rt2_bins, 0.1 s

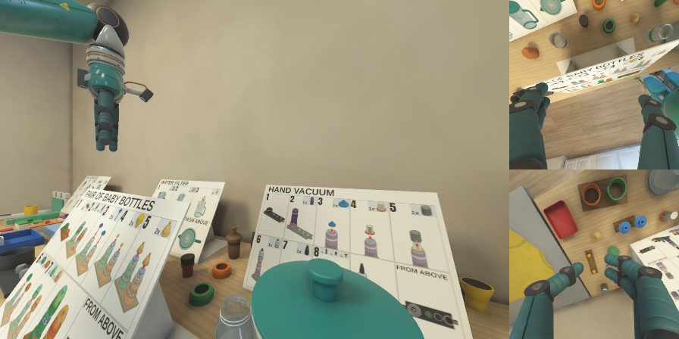R 449 -282 1108, 1 0 -100, 36 93 0, 30, tips 0 -24 145, 12 23 147, -12 23 147. L 352 479 1155, 0 1 -100, -37 -93 -1, 126, tips 0 75 145, 12 -74 147, -12 -74 147. Base. Head 28 0. Camera 187 43 1097, 88 47 0, 47 -88 0

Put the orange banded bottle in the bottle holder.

0 128 128 128 128 128 128 195 128 128 128 128 128 128 128 128 128 132 130 124 128 128 128 0 128 126 128 128 130 128 128 130 128 128 128 128 128 128
